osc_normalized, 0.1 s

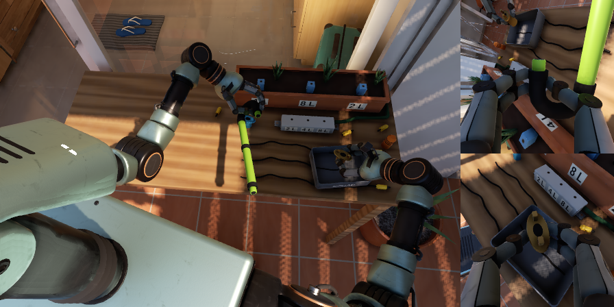R 555 -297 105, 33 63 -70, 93 -35 12, 18, tips 0 -18 144, 12 17 146, -12 18 146. L 596 -4 159, 0 -77 -64, -52 55 -65, 18, tips 0 18 145, 12 -18 146, -12 -16 145. Base. Camera 88 -165 935, 39 20 -90, 38 -92 -5

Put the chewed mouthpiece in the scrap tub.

[0.012, -0.013, -0.093, 0.022, 0.042, -0.062, 0.95, 0.000, 0.000, 0.000, 0.000, 0.000, 0.000, 0.000, 0.000, 0.000, 0.000, 0.000, 0.000, 0.000, 0.000, 0.000, 0.94, 0.000, 0.000, 0.000, 0.000, 0.000, 0.000, 0.000, 0.000, 0.000, 0.000, 0.000, 0.000]
